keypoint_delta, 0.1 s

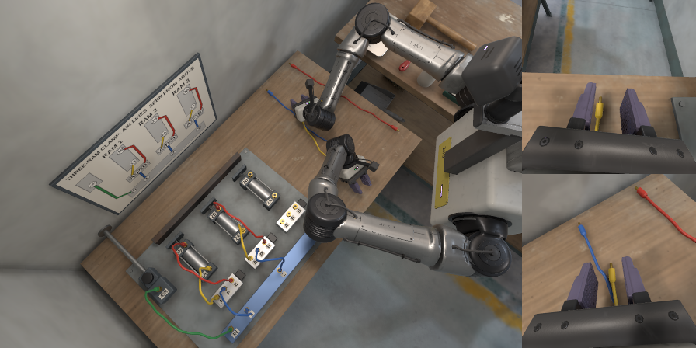R 145 1090 640, -35 60 72, 90 -1 44, 36. L 358 1097 309, 52 58 -62, -76 0 -64, 36. Base. Camera 1170, 0 95 31, 100 0 0

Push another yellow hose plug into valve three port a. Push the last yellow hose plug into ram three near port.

R500523506491494499489495502 L502514503502499499502499499 B500500500
